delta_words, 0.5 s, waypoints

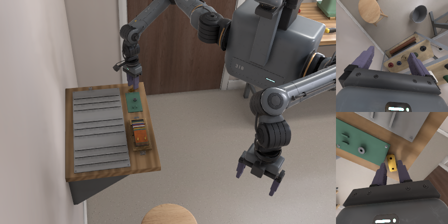R -118 1305 1481, 4 99 -12, -70 11 70, 32. L 299 918 640, 0 100 0, 83 0 -56, 94. Base. Camera 1331, 3 71 70, 100 -5 0

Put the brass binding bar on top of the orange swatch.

R down 16 near 2 tipaway 0 L right 0 B500500500
